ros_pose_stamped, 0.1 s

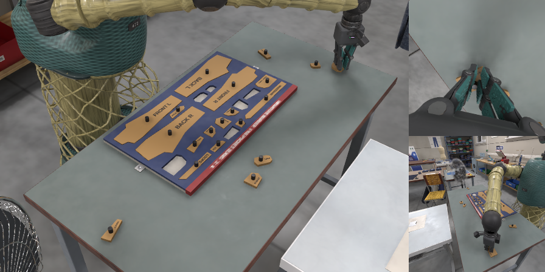R 849 314 26, 0 0 -100, -73 -68 0, 11. Base. Camera 1214 -1047 996, -40 58 -71, 83 56 -1
pose: {position: {x: 0.8487, y: 0.3144, z: 0.0256}, orientation: {x: 0.918, y: -0.397, z: 0.000, w: 0.000}}
gripper: {position: 0.0107}
base: {forward: 0.0000, left: 0.0000, turn_left: 0.000}

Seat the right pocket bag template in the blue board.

pose: {position: {x: 0.8478, y: 0.3124, z: 0.0463}, orientation: {x: 0.918, y: -0.397, z: 0.000, w: 0.001}}
gripper: {position: 0.0000}
